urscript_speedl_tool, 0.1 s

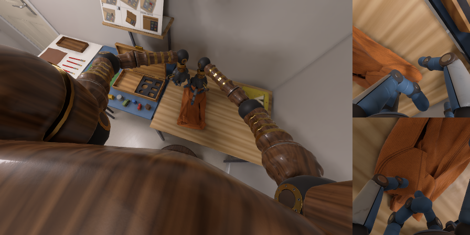R 171 873 575, -4 99 -11, -95 0 32, 26, tips 0 -22 177, 140 0 161, 0 24 179, 26 0 113. L 37 822 608, 0 100 0, -95 0 31, 49, tips 0 35 179, -26 0 114, 0 -34 179, -140 0 160. Base. Head 18 69. Camera 930, 0 93 36, 100 0 0

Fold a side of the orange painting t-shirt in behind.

speedl(in_tool([-0.007, 0.004, 0.072, 0.00, 0.00, 0.00]), a=5) # right
rq_move(220) # right
set_thumb([0.000, 0.000, 0.000]) # right
set_index([0.000, 0.000, 0.000]) # right
set_middle([0.000, 0.000, 0.000]) # right
set_ring([0.000, 0.000, 0.000]) # right
speedl(in_tool([0.000, 0.000, 0.000, 0.00, 0.00, 0.00]), a=5) # left
rq_move(190) # left
set_thumb([0.000, 0.000, 0.000]) # left
set_index([0.000, 0.000, 0.000]) # left
set_middle([0.000, 0.000, 0.000]) # left
set_ring([0.000, 0.000, 0.000]) # left
set_base([0.000, 0.000, 0.00])
set_head([0.00, 0.00])
